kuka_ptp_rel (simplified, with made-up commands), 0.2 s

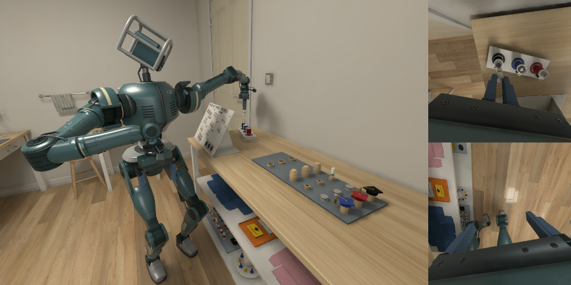R joints 70 48 -74 121 -101 97 -110, 379 -173 108, 0 0 -100, 0 -100 0, 110. L joints 149 63 74 51 -134 -78 -62, 2 789 199, 0 -1 -100, 78 -63 1, 13. Torso joints 358. Base. Camera 977 -431 484, -70 63 -34, 68 73 -5

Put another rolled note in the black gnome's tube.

R: PTP_REL {A1 -0.01, A2 -0.02, A3 -0.02, A4 0.04, A5 -0.03, A6 0.01, A7 0.06}
L: PTP_REL {A1 -0.21, A2 1.56, A3 0.24, A4 -0.94, A5 0.42, A6 0.61, A7 -0.14}
L: GRIP(11.1)
